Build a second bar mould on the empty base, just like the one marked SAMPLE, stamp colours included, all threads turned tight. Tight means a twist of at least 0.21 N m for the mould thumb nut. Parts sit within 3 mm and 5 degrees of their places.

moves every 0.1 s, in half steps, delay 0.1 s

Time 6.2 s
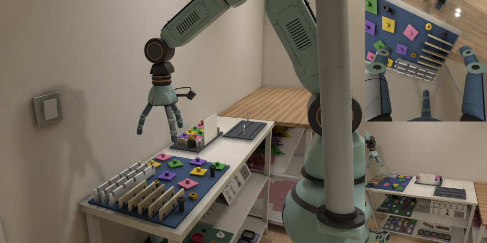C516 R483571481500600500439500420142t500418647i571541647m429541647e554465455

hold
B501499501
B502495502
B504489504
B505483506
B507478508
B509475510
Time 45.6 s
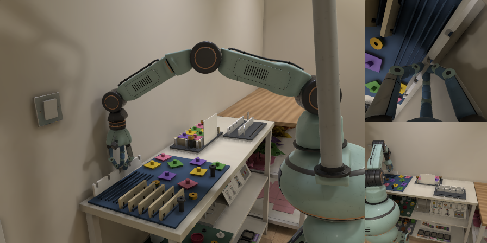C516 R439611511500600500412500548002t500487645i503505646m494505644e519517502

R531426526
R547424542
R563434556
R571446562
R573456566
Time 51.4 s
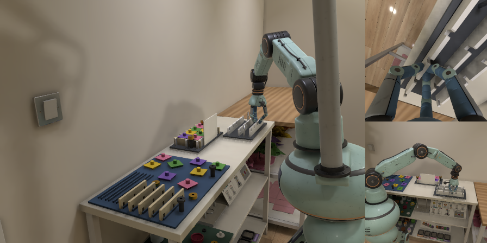C516 R599616651499600497411500546002t500487645i503505646m494505644e599512576

R500508500
R500508500
R500506500
hold
hold
Rt500520489i478485480m521487483
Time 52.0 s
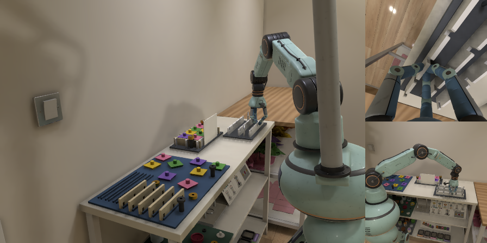C516 R599618651499600498411500546002t500487645i503505645m494505644e599513577

R500500500t500505498i494496496m506497497
Rt500498500i501501500m499501500
Rt500497500i503502500m497502500
Rt500496500i503502500m496502500
hold
Ri502501500
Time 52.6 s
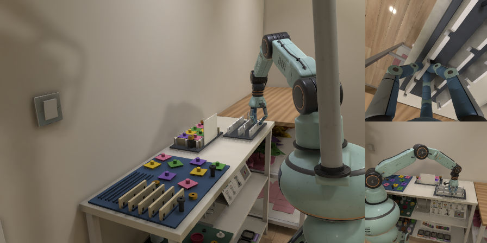C516 R599618651499600497411500546009t500483646i506507646m491507644e599513577

Rt500502500
R500498500t500502500i507502500m498501501
R500492500t500501500i507502500m497501501
R500482500t500497500i508502500m495502501
R501468498m495502501
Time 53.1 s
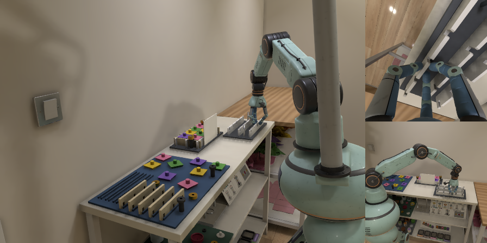C516 R599617651499600497411500546016t500483646i513509646m487508645e599513577

R498458495
R487458482
R476460466i501500501
R464468446t500500501
R452476430
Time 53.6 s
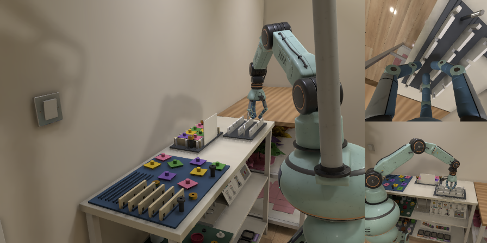C516 R596606645499600498411500546023t500480646i517510646m483510646e597503572

R445486419
R443494413500500500500
R442498411
R442498411
R442498411
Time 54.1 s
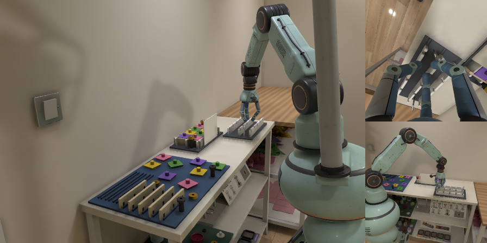C516 R580604622499600499411500546023t500480647i517510647m483510646e588487558

R442500411
R441500412
R441498412
R441498412500502500500
R441500412
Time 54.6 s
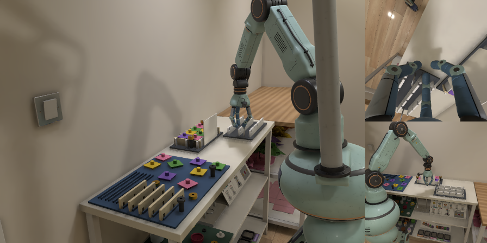C516 R564604598499600499412500547023t500480647i517510647m483510646e580477545

R442500411
R444500412
R441500412
R441500412
R441502412
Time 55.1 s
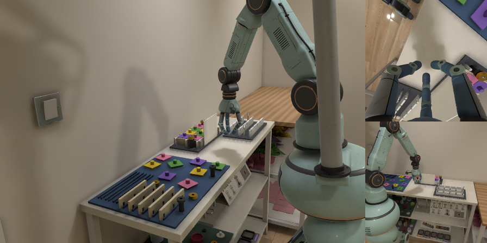C516 R548604573500600499412500547023t500480647i517510647m483510646e574471531

R441502412
R441502412
R441500412
R441502412500500500500
R440502410
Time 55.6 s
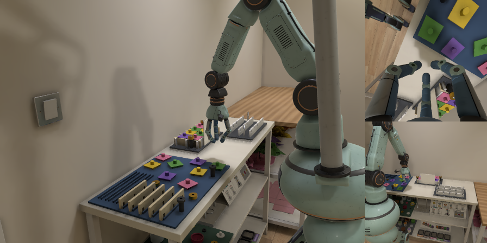C516 R531604549500600499412500547023t500480647i517510647m483510646e568468520

R439502411
R441502412
R439504411
R439504411
R439504411
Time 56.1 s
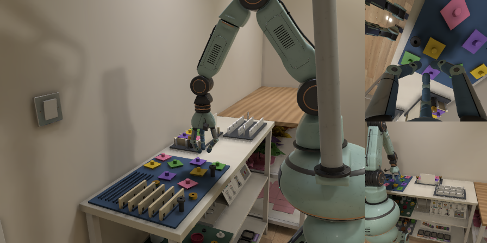C516 R515605524500600500412500547023t500480647i517510647m483510646e560469510

R441504412499502502500
R439506411
R439506411
R441508412
R439510411
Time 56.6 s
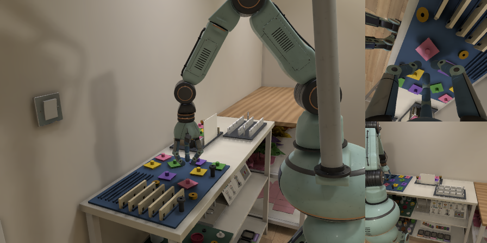C516 R499606499500600500412500548023t500480647i517510647m483510646e551473500

R441512412500500500500
R445512419
R452512430
R461514442
R474518460
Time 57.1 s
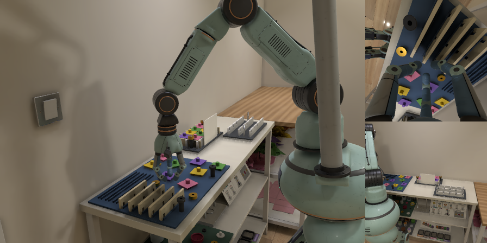C516 R484609477501600501412500548023t500480647i517510647m483510646e541481489

R484520475
R492516489
R497514498
R500508500
R500504500
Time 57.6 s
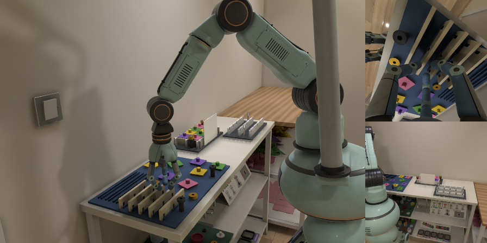C516 R481614473500600500412500548023t500480647i517510647m483510646e537486485

R500502500
hold
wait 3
R500506500
R500512500
R500518500
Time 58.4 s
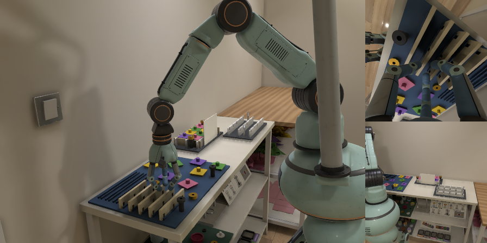C516 R481615473500600500412500548023t500480647i517510647m483510646e536487485

R500522500t500506500i495497500m503498501
R500520500
R500514500t500506499m504498500
Rt500506500i495497500m505497500
R500502500t500501500i495497500m505497500
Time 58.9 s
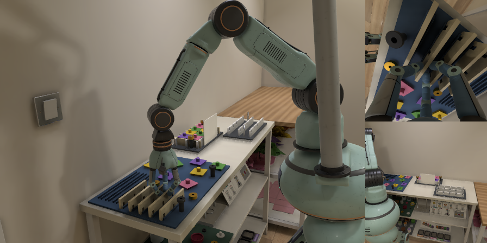C516 R481620473500600500412500548015t500486647i513508647m486509647e534489485

Ri494496500m502498500
Rt500500499i494495499m499499499
Ri493495499
Rt500514493i485490489m515491491
Rt500525485i473483476m529483479
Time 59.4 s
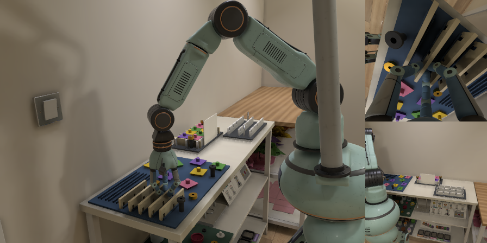C516 R481620473500600500412500548010t500485648i508506648m488507647e534490485

Rt500533478i467478464m536479468
Ri469479467
Rm531481471
Ri469479467
R500494500
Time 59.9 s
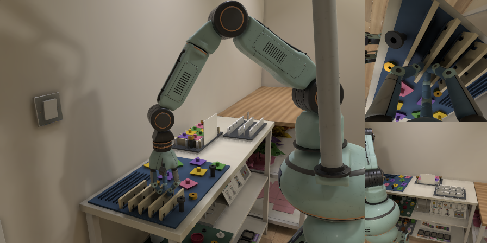C516 R481620473500600500412500548002t500488646i504505646m494505644e534490485

R500486500
R500478500
R500470500
R500460500
R500456500
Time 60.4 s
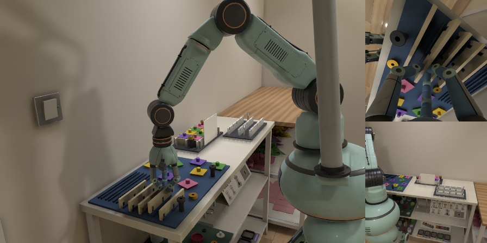C516 R481615473500600500412500548002t500488646i504505646m494505644e536487485

R500466500
R500480500
R498490499
hold
R500500500
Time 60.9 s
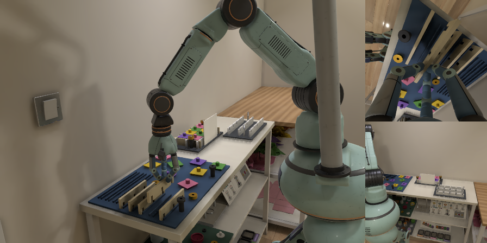C516 R481608473500600500412500548002t500488646i504505646m494505644e540483486

hold
hold
B500496500
B500489500
B500481500
B500475500
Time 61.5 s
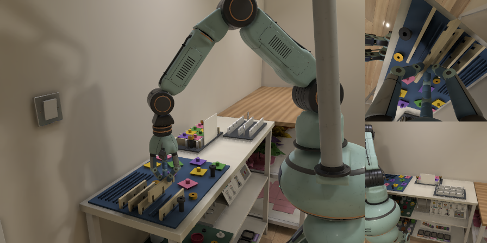C516 R482608475500600500412500548002t500488646i504505646m494505644e541483487

B500471500
B500469500
B500469499
B500471499
B500475500
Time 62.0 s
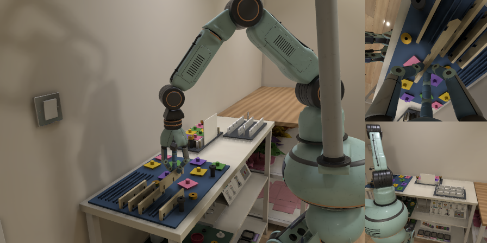C516 R490608490500600500413500548002t500488646i504505646m494505644e548483501

B500482500
B500489500
hold
hold
B500500500
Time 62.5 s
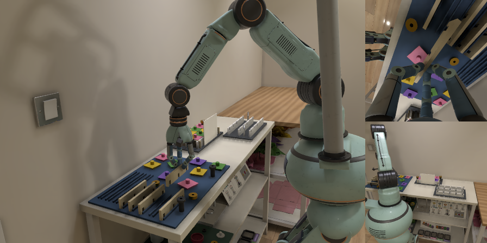C516 R494608496500600500413500548002t500488646i504505646m494505644e553483509

R500494500
R503486504
R505478507500502500500
R510476515500504500500
R520476534500508500500
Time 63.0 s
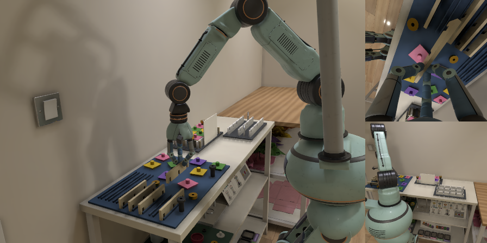C516 R495604497500600500413500549002t500488646i504505646m494505644e554481509

R532480554500514500500
R542484569500518500500
R549488580500520500500
R556490588501522498500
R557492591501522498500
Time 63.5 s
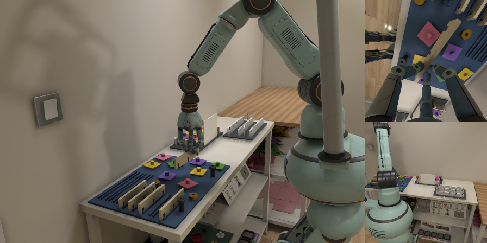C516 R505600515499600500422500562002t500488646i504505646m494505644e563474517

R555494590500524500500
R555496590500524500500
R558496589501522498500
R557494591503522499500
R555494590503522499500
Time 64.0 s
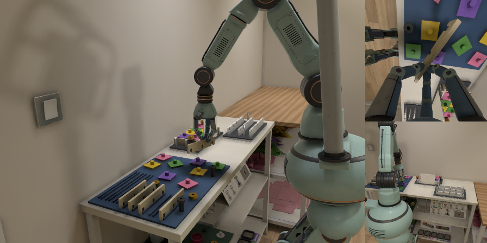C516 R521598540499600499437500578002t500488646i504505646m494505644e573468527

R555494590501522498500
R555494590501522498500
R555494590501524498500
R555496590501524498500
R557496591503522499500
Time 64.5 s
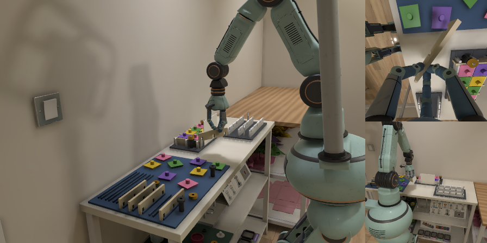C516 R537597565499600499456501590002t500488646i504505646m494505644e581466535

R557496591503522499500
R555496590501522498500
R555496590501522498500
R554494592503524499500
R555494590503524499500
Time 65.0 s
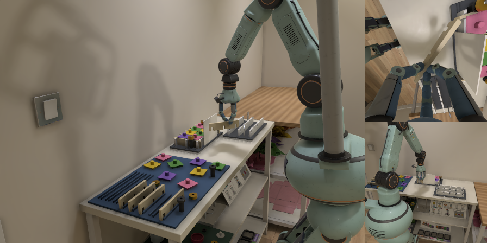C516 R553595590499600499476500597002t500488646i504505646m494505644e587466545

R555496590501522498500
R556496593501522498500
R554496592501522498500t500530479
R556496593501524498500
R557496591503524499500
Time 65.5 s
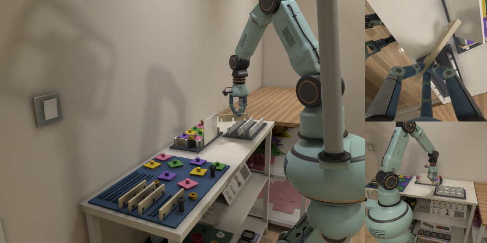C516 R568594615499600499498501600002t500488646i504505646m494505644e591470556

R555496590503522499500
R555494590501522498500
R556494593501524498500
R556496593503524499500
R557496591503522499500
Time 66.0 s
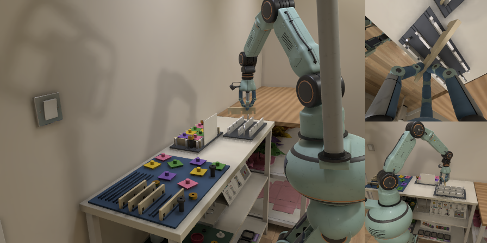C516 R584592640500600500520500598002t500488646i504505646m494505644e596477570

R556496588500522500500
R555498590500524500500
R553504589503522499500
R551512581503520499500
R545520571503518499500
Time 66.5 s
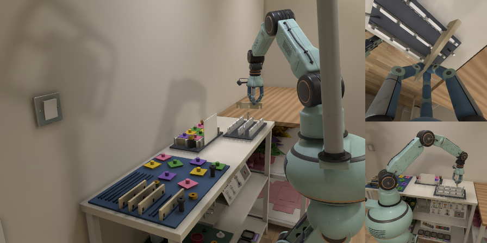C516 R599592665500600500541500591002t500488646i504505646m494505644e604490585

R531530552503512499500
R519538531503508499500
R508542514
R503540504
R500530500500500500500
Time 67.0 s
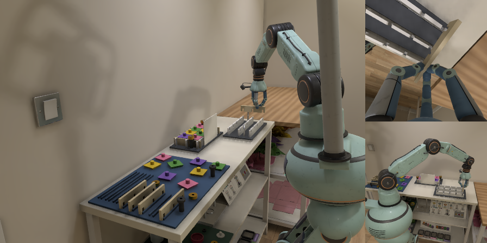C516 R606602675500600501549499587002t500488646i504505646m494505644e608503595

R498520499
hold
R500504500
hold
hold
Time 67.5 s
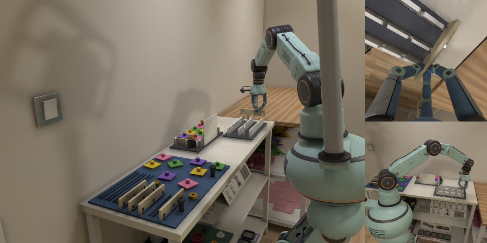C516 R606606675500600500549500587002t500488646i504505646m494505644e608506596

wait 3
R500502500
R500504500501498503500
R499508502502496505500
R499510502
R500510500499498502500
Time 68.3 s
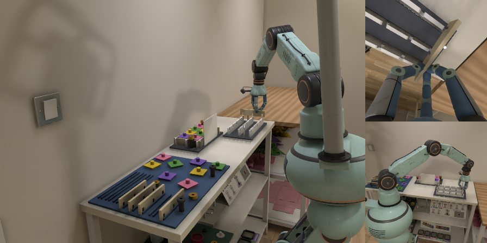C516 R606607675498600501547500588002t500488646i504505646m494505644e608506596

R500510500
R502510501
R500510500
R500510500
R500510500
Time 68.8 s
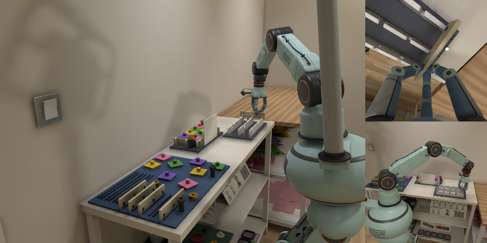C516 R606610675498600500547501588002t500488646i504505646m494505644e609508597

R500510500
R500510500
R500510500
R500510500
R500510500
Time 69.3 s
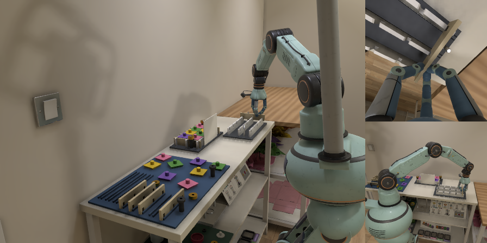C516 R606613675498600500547501588002t500488646i504505646m494505644e609509598

R500510500
R500510500
R500510500
R500510500
R500510500
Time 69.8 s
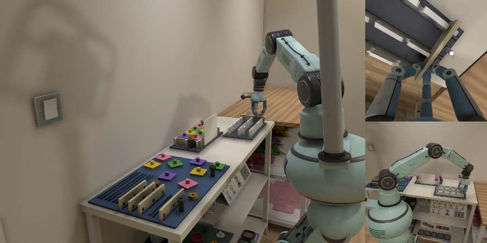C516 R606615675498600500547501588002t500488646i504505646m494505644e609511599

R500510500
R500510500
R500508500
hold
hold
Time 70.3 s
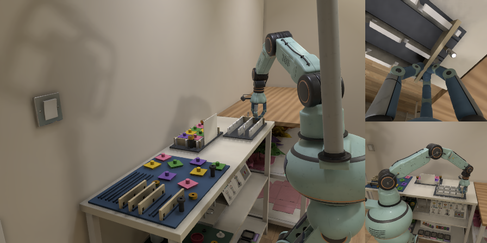C516 R606618675498600501547501588002t500488646i504505646m494505644e608512599

Rt500518490i481487484m519488486
R500500500t500502499i498499499m502499499
Rt500498500i501501500m499501500
R500500500t500496500i503501500m497502500
Rt500494499i509504499m495502500
R498498499t500494500i509503500m494502501
R498496499t500497500i509502500m494501501
R500494500t500500501m495501502
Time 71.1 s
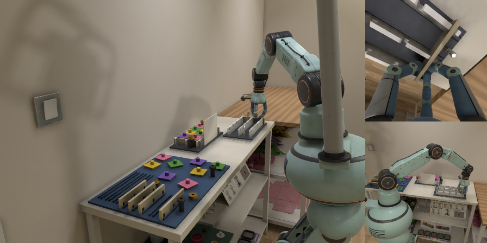C516 R606617675498600500547501588015t500481646i511509646m489508645e608512599

hold
Ri501500501
Rt500501500
hold
Ri501499501m498500501
R500494500m498500500
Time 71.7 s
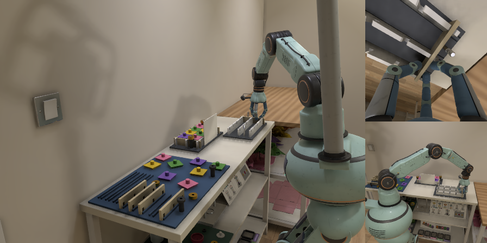C516 R606617675498600501547501588020t500481647i515510647m485509646e608511599

R500484500t500499500i503500500m497501500
R499468497
R496458491500498500500m499501500
R485456473500494500500t500499500i500501500
R473462453500490500500
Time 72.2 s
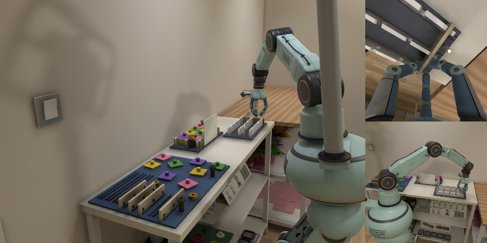C516 R605610674497600501546501589024t500481647i518510647m482510647e608507597

R462472433500486500500
R453482416500482500500
R449488407498480499500
R447494406497480501500
R447498406497480501500
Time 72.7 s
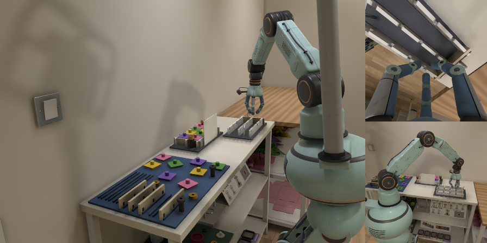C516 R594604655498600501533500594024t500480647i517510647m482510647e602490585

R446500404498478499500
R446500404498478499500
R447498402498480499500
R448498405498480499500
R448500405499480502500
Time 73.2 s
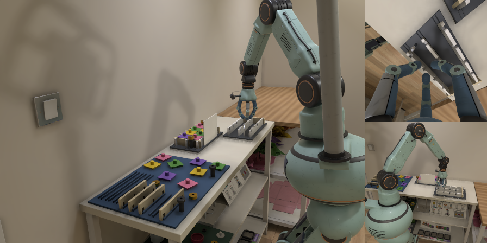C516 R579603628498600500514500599024t500480647i517510647m483510647e594478570

R445500405499480502500
R445500405498480499500
R446500404498478499500
R448500405497478501500
R448502405497480501500
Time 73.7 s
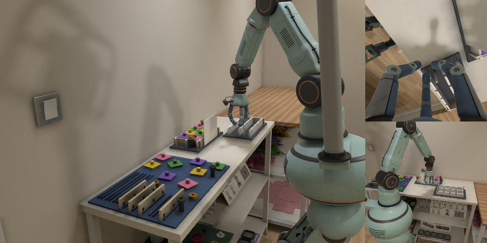C516 R564604602499600500494500600024t500480647i517510647m483510647e588471556

R447502406497480501500
R447500406499480502500
R446500404500480500500
R445502405500480500500
R446502404497478501500
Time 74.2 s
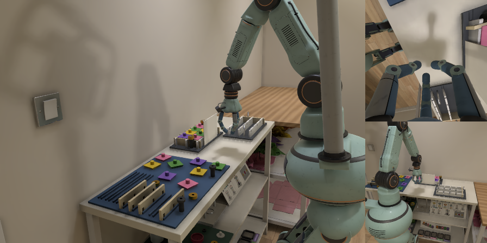C516 R550604575499600500474500597024t500480647i517510647m483510647e583467543

R446502404497478501500
R446502404497480501500
R447502406497480501500
R443502404500480500500
R445504405500480500500
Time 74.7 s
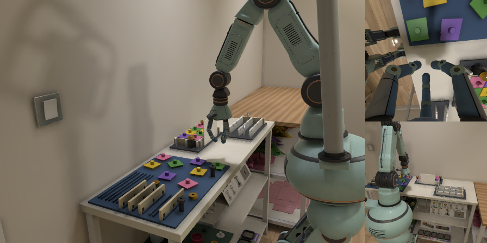C516 R535604549500600500455500589024t500480647i517510647m483510647e576467533

R444504403497480501500
R444504403497480501500
R445504405497480501500
R445504405499478502500
R445506405500478500500
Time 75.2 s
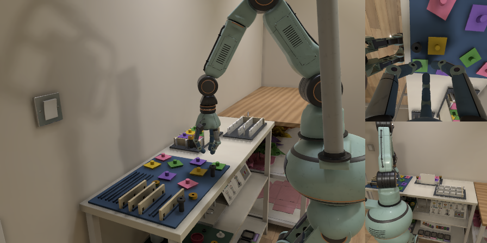C516 R520605522500600500439500579024t500480647i517510647m483510647e568470522

R445506405498480499500
R444506403497480501500
R444508403499480502500
R445510405499480502500
R445510405497480501500
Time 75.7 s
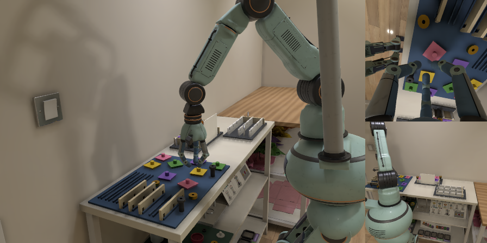C516 R505607496500600501424500565024t500480647i517510647m483510647e558477509

R448512409498480499500
R455514420500482500500
R462514433499486502500
R473516450499490502500
R484518468499492502500
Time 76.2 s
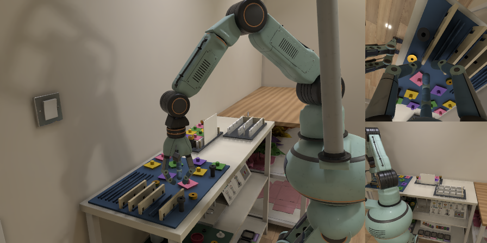C516 R492610472501600501414500551024t500480647i517510647m483510647e549488496

R492518486
R497516496
R500510500
hold
R500502500
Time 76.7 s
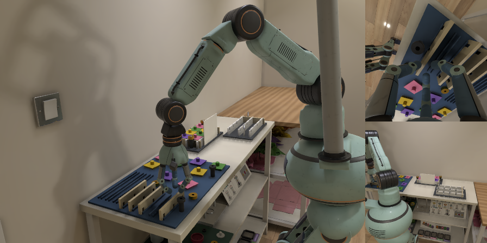C516 R489614468500600500412500548024t500480647i517510647m483510647e547492494

hold
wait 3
R500506500
R500512500
R500516500
R500518500t500506500i495497500m504498500
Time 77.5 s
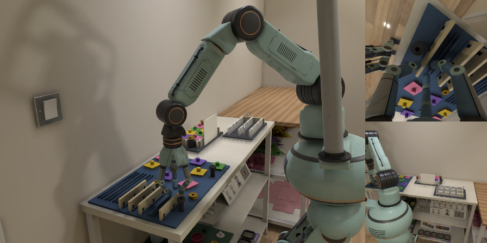C516 R489616468500600500412500548024t500480647i517510647m483510647e546493493

R500518500
R500514500t500506500m504497500
R500508500t500506500i495497500m504497500
Rt500501500i495497500m504497500
Rm501500500
